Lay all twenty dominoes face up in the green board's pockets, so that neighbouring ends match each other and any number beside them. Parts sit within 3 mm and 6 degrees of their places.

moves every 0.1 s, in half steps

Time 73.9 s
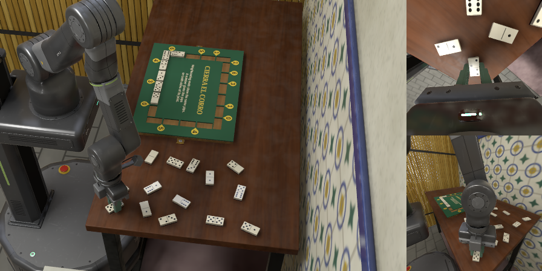C549 R440842481500600500559500419023e442694503

R499492503
R499478503
R502458508500496500490
R504442521500490500500
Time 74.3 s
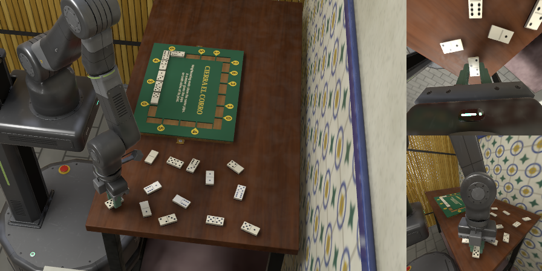C549 R441836482500600500560500420023e440690506

R514440545500480500500
R522450574500470500500
R530466593500464500500
R533480600500460500500
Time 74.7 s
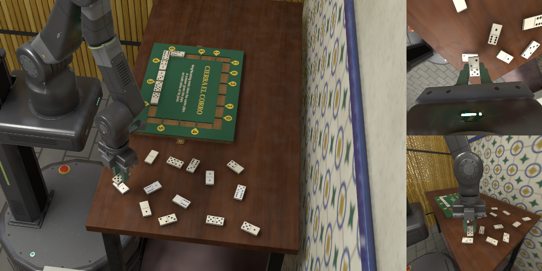C549 R446826499500600499577500437023e438680522

R535488603500458500500
R536496605502456499500
R533500604502456499500
R535500603502458499500
